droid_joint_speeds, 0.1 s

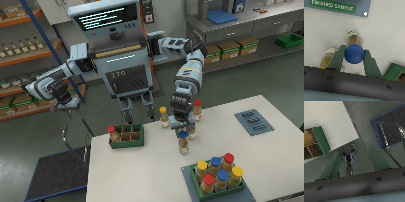R joints 84 73 -60 132 89 -100 69, 345 -323 239, 10 -1 -100, -20 -98 -1, 60. L joints 120 29 -123 75 109 -67 36, 586 234 183, 10 0 -100, -5 -100 0, 39. Torso joints 498. Base. Camera 1046 101 878, -73 2 -68, 17 97 -15

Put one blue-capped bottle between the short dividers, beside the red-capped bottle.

[0.00, 0.00, 0.00, 0.00, 0.00, 0.00, 0.00, 0.45, 0.26, -0.11, 0.21, 0.24, 0.09, -0.31, 0.06, 1.00, 0.000, 0.000, 0.000, 0.00]
